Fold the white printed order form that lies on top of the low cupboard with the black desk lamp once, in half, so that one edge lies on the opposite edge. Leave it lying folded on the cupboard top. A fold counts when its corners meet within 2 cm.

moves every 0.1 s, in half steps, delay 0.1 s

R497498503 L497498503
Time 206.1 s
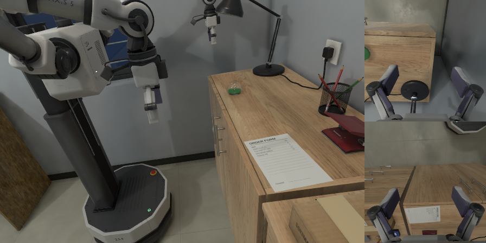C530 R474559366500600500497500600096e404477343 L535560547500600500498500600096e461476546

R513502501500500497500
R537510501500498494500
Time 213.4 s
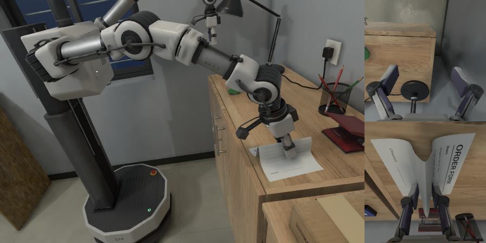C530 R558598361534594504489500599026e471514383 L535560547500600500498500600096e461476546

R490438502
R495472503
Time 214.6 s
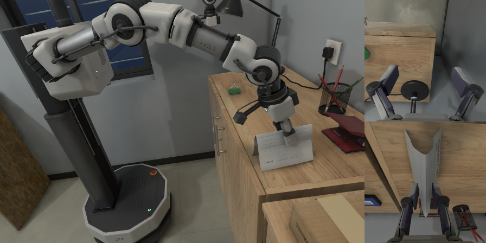C530 R557588362533594503489500599026e469505383 L535560547500600500498500600096e461475546

R501490511481494497490
R502488515471492496490
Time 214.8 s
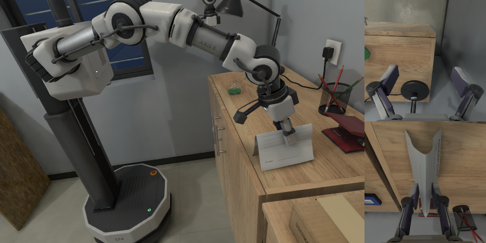C530 R557588362534594501488504599019e469505383 L535560547500600500498500600096e461475546

R502490518467492495492
R503494521463490494493
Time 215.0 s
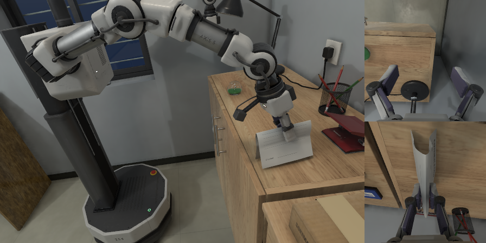C530 R558587363535593492485514598012e469502385 L535560547500600500498500600096e461475546

R501498520463490494500
R500502518464490492495
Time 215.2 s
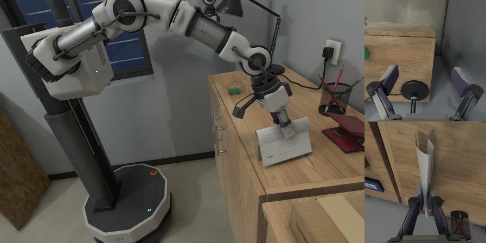C530 R558587365538591481482527595006e469499389 L535560547500600500498500600096e461475546

R500506518463490491500
R500512518463490491500
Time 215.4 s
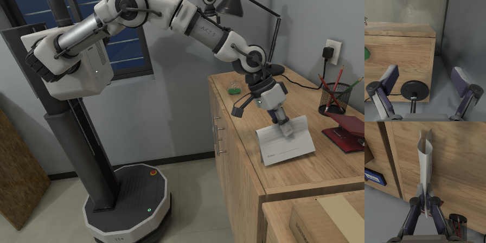C530 R559588367541587472480539590002e470497393 L535560547500600500498500600096e461475546

R500514518463490491500
R498518517463490491500
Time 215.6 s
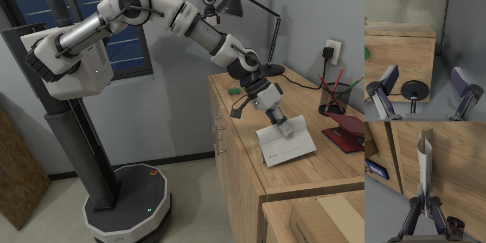C530 R559589369545581462478551583002e471496397 L535560547500600500498500600096e461475546

R498520517464490489500
R499524516464490486500
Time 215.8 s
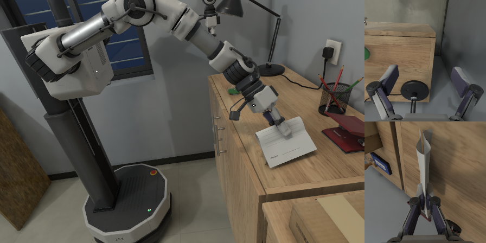C530 R559591371549574454477562575002e472498400 L535560547500600500498500600096e461475546

R501526517464490486500
R501524514468490488500
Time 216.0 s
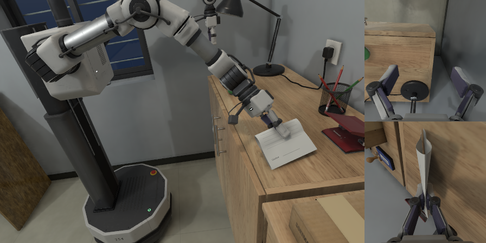C530 R559594372554566447478571566002e474500404 L535560547500600500498500600096e461475546

R499522513474492490500
R498512509484496494500
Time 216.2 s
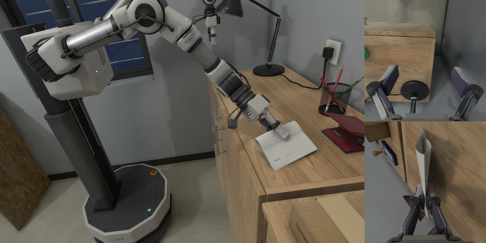C530 R560597374558558443478579558002e476504407 L535560547500600500498500600096e461475546

hold
R497498500
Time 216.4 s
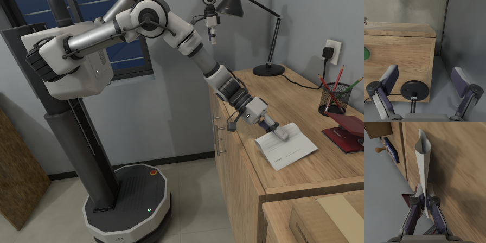C530 R560598374559554440479582553002e477507409 L535560547500600500498500600096e461475546

hold
hold
hold
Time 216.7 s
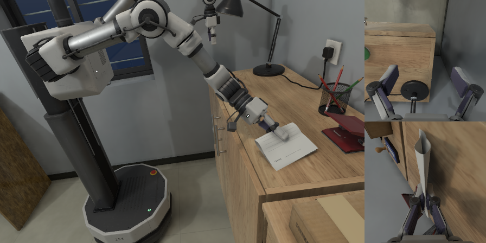C530 R560598374559554440479582554002e477507410 L535560547500600500498500600096e461475546

hold
R499498499
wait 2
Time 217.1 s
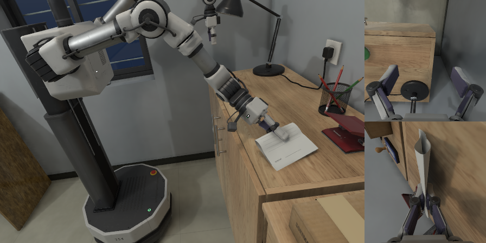C530 R560598374559554440479582554002e477507409 L535560547500600500498500600096e461475546

hold
R492498512500500500525
R487496526
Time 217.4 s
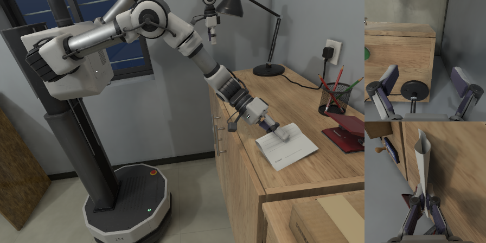C530 R560598374559554440479582554002e477508409 L535560547500600500498500600096e461475546

R477494552
R470492570500498500500
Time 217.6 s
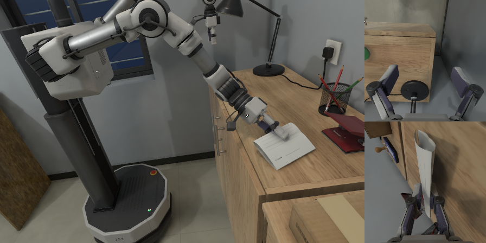C530 R559598376559554441479582554023e477507411 L535560547500600500498500600096e461475546

R471488563496490510500
R478482542495482520500
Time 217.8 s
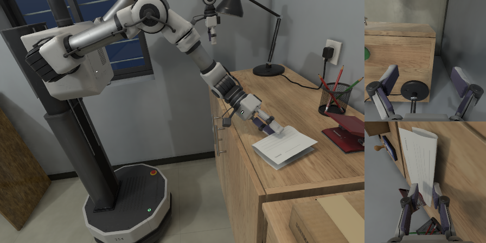C530 R556598383560554441479582554027e476504416 L535560547500600500498500600096e461475546

R484482521494478527500
R489484509493476529500
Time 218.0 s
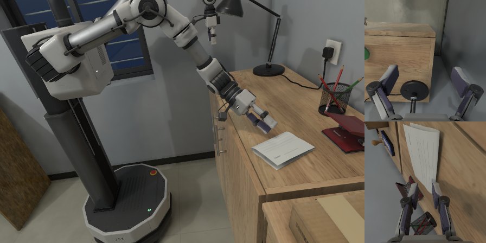C530 R554596388559557443471581551027e475501418 L535560548500600500498500600096e461475546

R492488500493476529500
R493488499493474529500
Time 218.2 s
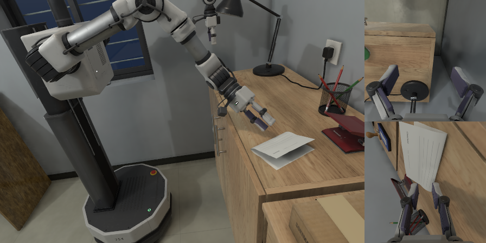C530 R553595389558561447459579546027e474497418 L535560547500600500498500600096e461475546

R494488497493474529500
R496490496492476527500
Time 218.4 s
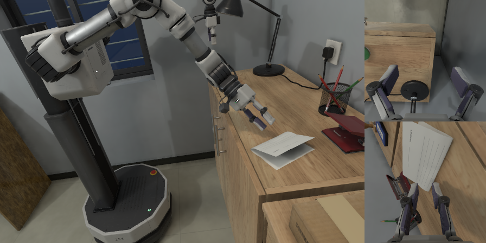C530 R553594389556566450447575540027e473495416 L535560547500600500498500600096e461475546

R495492493492476527500
R494492492493476529500
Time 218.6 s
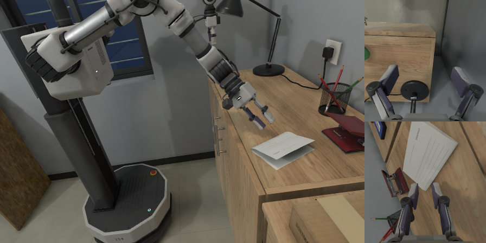C530 R553593389554570453437570532027e473493415 L535560547500600500498500600096e461475546

R497492492493476529500
R498494493492476530500
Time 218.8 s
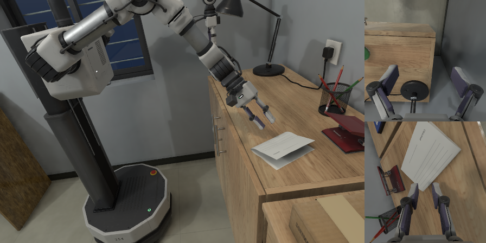C530 R552592388550574456428564525027e472492413 L535560547500600500498500600096e461475546

R498496493492474530500
R498496493493474529500
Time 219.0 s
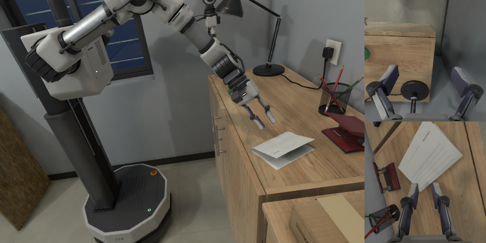C530 R553592387546578458420557517027e472492412 L535560547500600500498500600096e461475546

R498498493492474527500
R498498496492476527500
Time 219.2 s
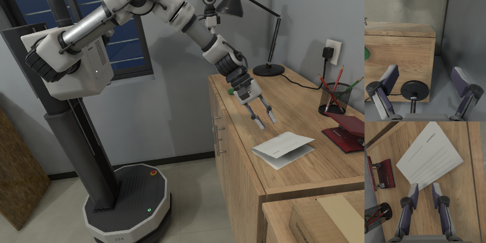C530 R553592386542581460413549508027e472492410 L535560547500600500498500600096e461475546

R499498499493474529500
R499496499493474529500
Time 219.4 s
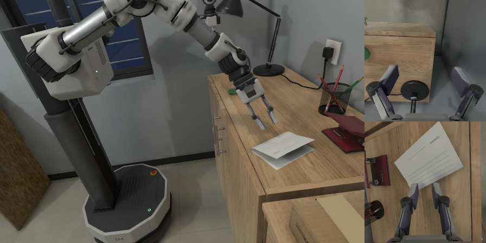C530 R553592386537584461408540499027e472494410 L535560547500600500498500600096e461475546

R497496500492474530500
R499498501490476529500
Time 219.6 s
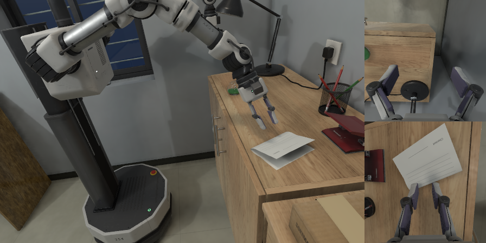C530 R553591386532587462405531490027e473495410 L535560547500600500498500600096e461475546

R499498501492476527500
R499498501493476526500
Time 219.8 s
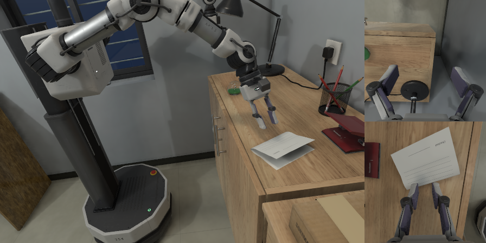C530 R553591386526589462404520481027e474497410 L535560547500600500498500600096e461475546

R499498501494478524500
R499496501494482522500
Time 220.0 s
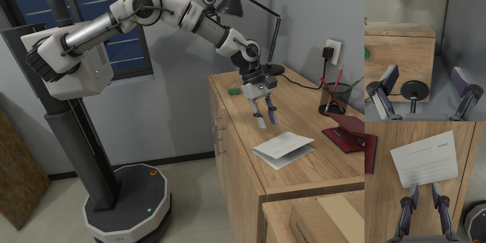C530 R554591386521590462404510473027e475500411 L535560547500600500498500600096e461475546

R497498500496488513500
hold
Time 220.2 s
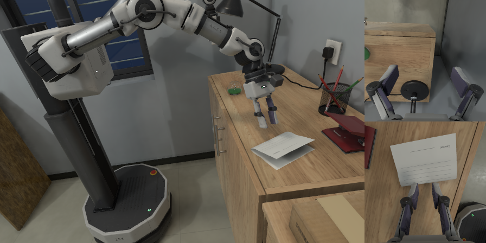C530 R554591386516591461406502466027e476502411 L535560547500600500498500600096e461475546

hold
hold
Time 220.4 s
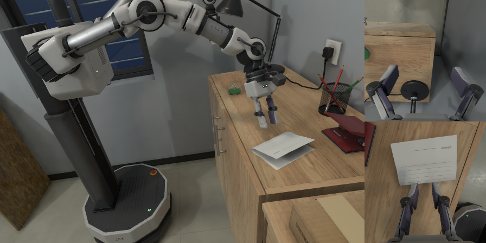C530 R554591386515591461407500464027e476503411 L535560547500600500498500600096e461475546

R498512487500498500540
R501528474500496500540
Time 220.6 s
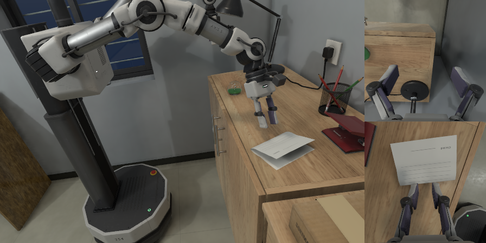C530 R554591386515591461407500464027e476503411 L535560547500600500498500600096e461475546

R501542469499494499540
R501546472499492499538
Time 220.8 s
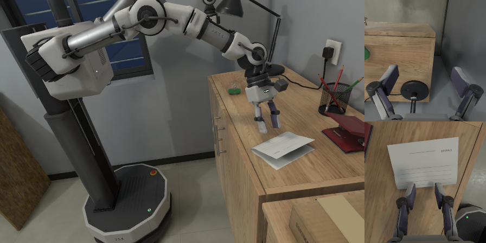C530 R554595383516591461407500462049e476506410 L535560548500600500498500600096e461475546

R499544480499492499500
R498536490500492500500
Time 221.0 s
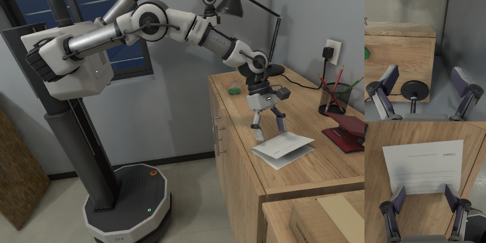C530 R555600380517591461409500459076e477509408 L535560547500600500498500600096e461475546

R499526499
R496520502
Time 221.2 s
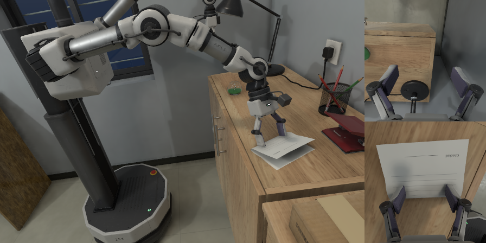C530 R555604379518591462410500457076e477512407 L535560547500600500498500600096e461475546

hold
R496502502
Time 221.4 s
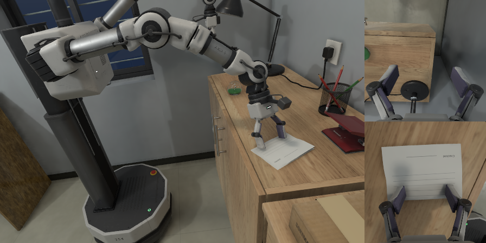C530 R555606379518591462410500457076e478514407 L535560547500600500498500600096e461475546

hold
hold
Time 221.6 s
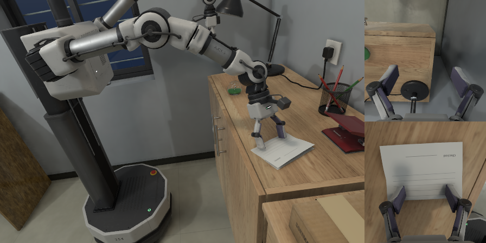C530 R555606379518591462410500457076e478514407 L535560547500600500498500600096e461475546

R496498502500500500504
R494480500
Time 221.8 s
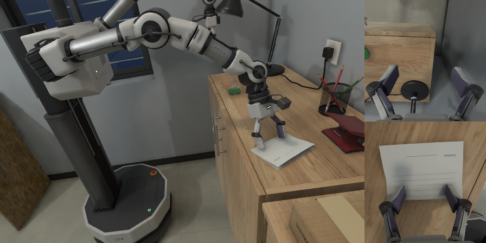C530 R555606379518591462410500457077e478514407 L535560547500600500498500600096e461476546

R494456500
R489422501
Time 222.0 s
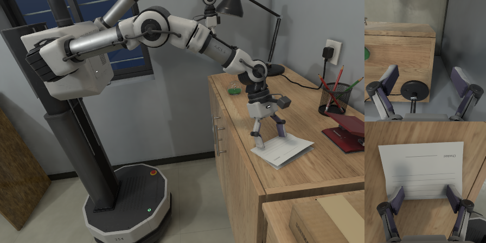C530 R555604379518591462410500457081e477513407 L535560547500600500498500600096e461476546

R477404501
R465394501
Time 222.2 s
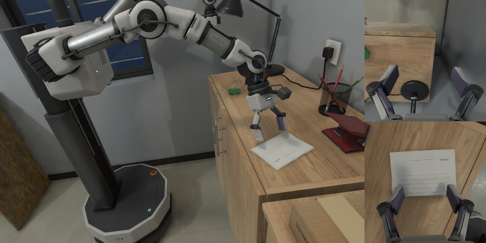C530 R554596379519591462410500457081e476507407 L535560547500600500498500600096e461475546

R457400500
R459420498
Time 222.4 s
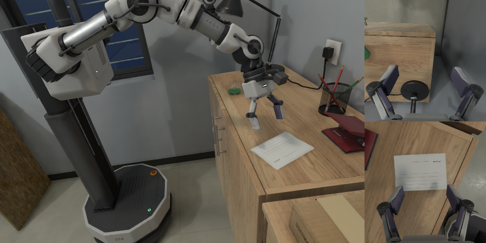C530 R550585379519591462410501457081e473497406 L535560547500600500498500600096e461475546

R464444498
R477470498
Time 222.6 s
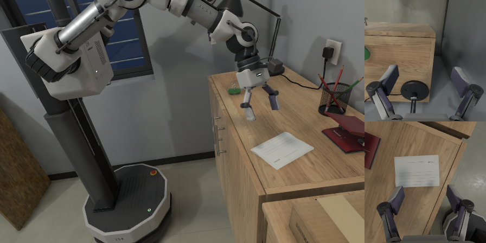C530 R547578379519591462410501457081e469488405 L535560547500600500498500600096e461475546

R489488501
R496498502
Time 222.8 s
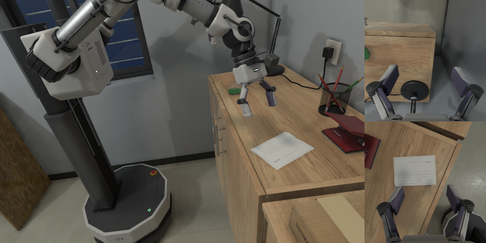C530 R545575379519591462410501457081e467484404 L535560547500600500498500600096e461476546

hold
L496498502
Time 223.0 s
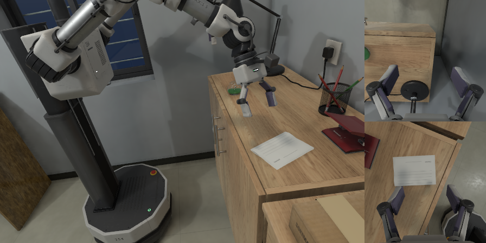C530 R545575379518591462410500457081e467484404 L535560547500600500498500600096e461476546

hold
hold
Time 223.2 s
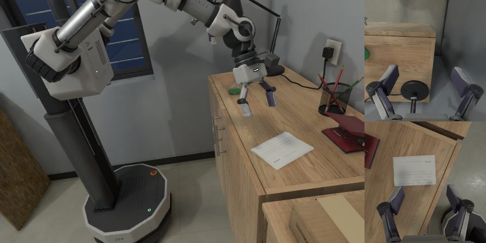C530 R545575379518591462410500457081e467484404 L535560547500600500498500600096e461475546

hold
hold
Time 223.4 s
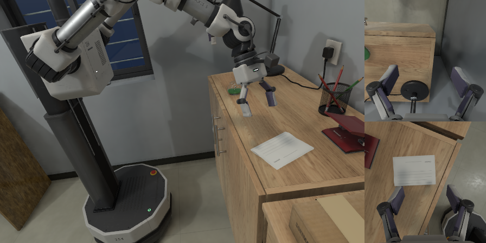C530 R545575379518591462410500457081e467484404 L535560547500600500498500600096e461475546

hold
hold
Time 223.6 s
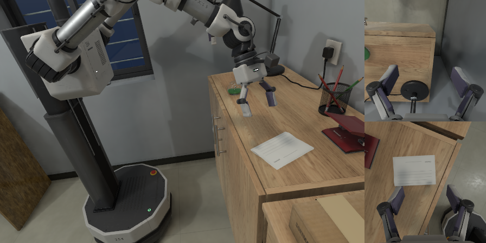C530 R545575379518591462410500457081e467484404 L535560547500600500498500600096e461475546

hold
hold
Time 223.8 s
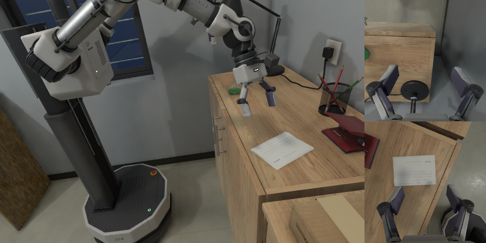C530 R545575379518591462410500457081e467484404 L535560547500600500498500600096e461475546

hold
hold
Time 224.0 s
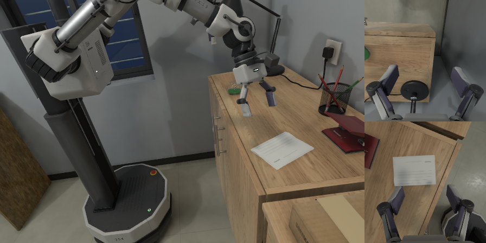C530 R545575379518591462410500457081e467484404 L535560547500600500498500600096e461475546

done
